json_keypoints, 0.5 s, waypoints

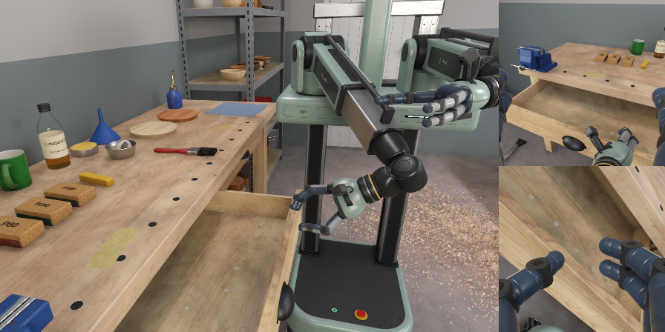R 549 -163 879, 2 -86 -51, -62 -41 67, 31, tips 0 -25 146, 12 24 147, -12 24 147. L 578 13 1147, 41 -91 -11, -91 -40 -5, 126, tips 0 75 145, 12 -74 147, -12 -74 147. Camera 1222 -106 1292, -89 -24 -39, -25 97 -2
{"right": {"points": [545.8, -59.6, 939.6, 564.7, -152.6, 861.7, 532.8, -173.6, 895.9], "thumb": [0.0, -24.7, 145.5], "index": [11.5, 23.5, 146.8], "middle": [-11.5, 23.7, 146.8]}, "left": {"points": [528.9, 121.9, 1159.7, 510.7, -16.4, 1143.4, 644.3, 42.3, 1150.7], "thumb": [0.0, 75.2, 145.4], "index": [11.5, -74.1, 146.5], "middle": [-11.5, -74.1, 146.5]}}

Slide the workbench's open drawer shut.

{"right": {"points": [546.8, -19.8, 809.2, 560.4, -118.3, 737.3, 533.9, -137.6, 777.2], "thumb": [0.0, -24.7, 145.6], "index": [11.5, 23.6, 146.8], "middle": [-11.5, 23.9, 147.0]}, "left": {"points": [529.0, 122.0, 1159.7, 510.8, -16.4, 1143.4, 644.4, 42.4, 1150.7]}}
